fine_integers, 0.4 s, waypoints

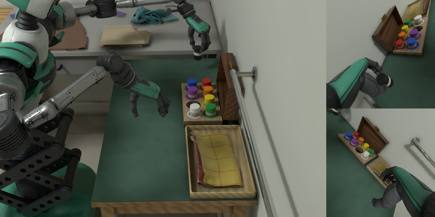R 506 -251 162, 0 0 -100, 97 25 0, 63, tips 15 8 124, 21 86 125, 4 86 125, -13 87 122, -27 89 109. L 705 285 108, 4 -3 -100, -75 66 -5, 29, tips 15 -24 124, 24 -68 125, 6 -67 126, -10 -42 56, -22 -42 51. Base. Camera 560 -1279 898, -1 82 -58, 100 -1 -2
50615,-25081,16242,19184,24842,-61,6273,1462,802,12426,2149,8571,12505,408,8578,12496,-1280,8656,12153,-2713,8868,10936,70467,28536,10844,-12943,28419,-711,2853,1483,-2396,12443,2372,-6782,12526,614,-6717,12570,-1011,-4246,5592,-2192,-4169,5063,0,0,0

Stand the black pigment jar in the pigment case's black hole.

50605,-25095,16257,19146,24810,53,6286,1471,841,12421,2146,8591,12505,412,8597,12498,-1276,8712,12153,-2700,8870,10948,69068,21698,12496,-13123,28256,-746,1392,1608,-4116,12030,2262,-6053,12337,593,-5781,12251,-1015,-4244,5595,-2117,-4073,5137,4,-17,-1
